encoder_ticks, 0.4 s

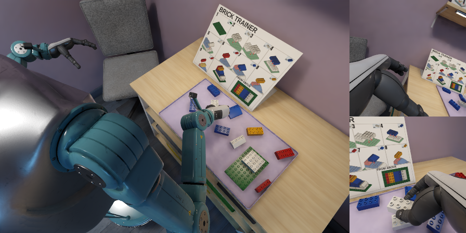R joints -12 32 -7 120 -13 -60 111, 439 -349 87, 60 27 -75, 40 -92 0, 14, tips 15 25 124, 15 65 125, 6 44 64. L joints -14 33 17 119 95 -53 13, 386 232 220, 5 -91 -41, -100 -2 -8, 96, tips 15 12 123, 21 -106 124, 4 -106 125. Torso joints 356. Base. Camera 22 -382 748, 41 24 -88, 41 -91 -5
1910,2414,1968,3417,1895,1360,3313,14,15,25,124,15,65,125,6,44,64,1888,2428,2238,3407,3126,1440,2201,96,15,12,123,21,-106,124,4,-106,125,356,0,0,2048

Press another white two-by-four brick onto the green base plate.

1757,2352,2077,3495,1790,1285,3426,0,19,57,112,21,35,112,6,45,63,1888,2428,2238,3407,3126,1440,2201,96,15,12,123,21,-106,124,4,-106,125,356,0,0,2048
